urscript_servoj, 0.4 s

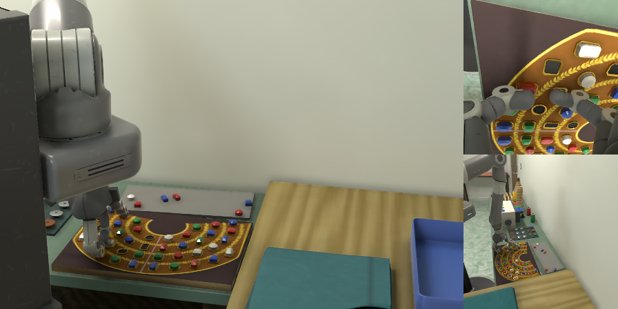R joints -59 62 -3 133 26 -23 1, 273 239 29, 17 -3 -98, 72 68 11, 18, tips 0 -20 150, 30 122 159, 0 22 159, -30 124 157. Torso joints 899. Base. Camera -590 -1088 892, 64 67 -37, 73 -68 2
servoj([-1.0345, 1.0837, -0.0473, 2.3142, 0.4565, -0.3957, 0.0224])
rq_move(224)
set_thumb([0.000, -0.020, 0.150])
set_index([0.030, 0.122, 0.159])
set_middle([0.000, 0.022, 0.159])
set_ring([-0.030, 0.124, 0.157])
set_torso([0.899])
set_base([0.000, 0.000, 0.0000])

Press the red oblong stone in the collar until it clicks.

servoj([-1.0125, 1.0346, -0.0614, 2.3357, 0.4354, -0.3947, 0.0125])
rq_move(249)
set_thumb([0.000, -0.015, 0.154])
set_index([0.030, 0.117, 0.164])
set_middle([0.000, 0.007, 0.153])
set_ring([-0.030, 0.117, 0.163])
set_torso([0.898])
set_base([0.000, 0.000, 0.0001])
